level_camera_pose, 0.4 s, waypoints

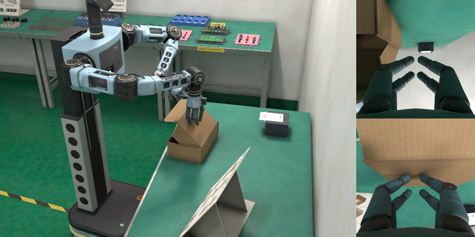R 53 1015 1619, 0 100 0, 39 0 92, 16, tips 18 -17 131, 19 16 131, -19 16 131, -19 -16 131. L 66 1048 1861, 85 40 -34, 38 -2 92, 6, tips 18 12 129, 19 -10 128, -19 -10 129, -19 11 128. Base. Camera 1193, -1 53 85, 100 2 0
R513754655500600500539500592016t500500500i500500500m500500500r500500500 L516762715585540466538498592006t500500500i500500500m500500500r500500500 B500500500

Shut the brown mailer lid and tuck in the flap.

R513754655500600500539500592017t500501500 L510746709533593486539500592016t500505502i500495502m500494502r500505502
